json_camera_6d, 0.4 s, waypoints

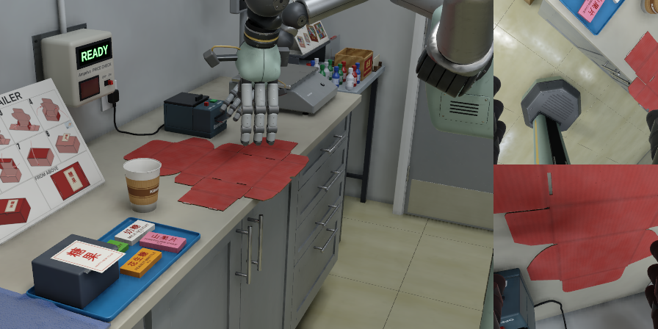R -24 -157 1887, -51 82 26, -29 12 -95, 126, tips 0 -75 145, 23 74 147, 0 74 147, -23 74 147. L 6 -95 1191, -12 79 61, -19 -62 76, 126, tips 0 76 145, 23 -74 147, 0 -74 147, -23 -74 147. Base. Camera 1598, 2 -93 -37
{"right": {"position": [-0.024, -0.157, 1.887], "rotation": [0.813, 0.555, -0.174, -0.287, 0.123, -0.950], "gripper": 0.126, "thumb": [0.000, -0.075, 0.145], "index": [0.023, 0.074, 0.147], "middle": [0.000, 0.074, 0.147], "ring": [-0.023, 0.074, 0.147]}, "left": {"position": [0.006, -0.095, 1.191], "rotation": [-0.974, 0.027, -0.223, -0.192, -0.618, 0.763], "gripper": 0.126, "thumb": [0.000, 0.076, 0.145], "index": [0.023, -0.074, 0.147], "middle": [0.000, -0.074, 0.147], "ring": [-0.023, -0.074, 0.147]}, "base": [0.000, 0.000, 0.000]}

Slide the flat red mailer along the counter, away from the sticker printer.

{"right": {"position": [-0.024, -0.157, 1.887], "rotation": [0.813, 0.555, -0.175, -0.287, 0.122, -0.950], "gripper": 0.126, "thumb": [0.000, -0.075, 0.145], "index": [0.023, 0.074, 0.147], "middle": [0.000, 0.074, 0.147], "ring": [-0.023, 0.074, 0.147]}, "left": {"position": [-0.027, -0.047, 1.214], "rotation": [-0.764, 0.396, -0.510, -0.626, -0.647, 0.435], "gripper": 0.126, "thumb": [0.000, 0.076, 0.145], "index": [0.023, -0.074, 0.147], "middle": [0.000, -0.074, 0.147], "ring": [-0.023, -0.074, 0.147]}, "base": [0.000, 0.000, 0.000]}
